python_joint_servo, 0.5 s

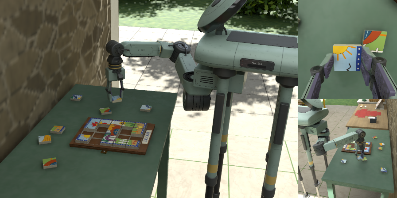R joints 67 106 -74 114 -69 98 -83, 643 -56 913, 0 0 -100, 73 68 0, 49. Torso joints 574. Base. Camera -66 1531 1676, 29 -87 -41, -94 -33 2
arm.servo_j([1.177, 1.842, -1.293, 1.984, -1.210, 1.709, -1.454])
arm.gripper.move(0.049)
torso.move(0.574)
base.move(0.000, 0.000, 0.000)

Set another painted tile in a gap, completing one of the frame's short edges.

arm.servo_j([0.903, 1.936, -1.334, 1.961, -1.141, 1.638, -0.965])
arm.gripper.move(0.039)
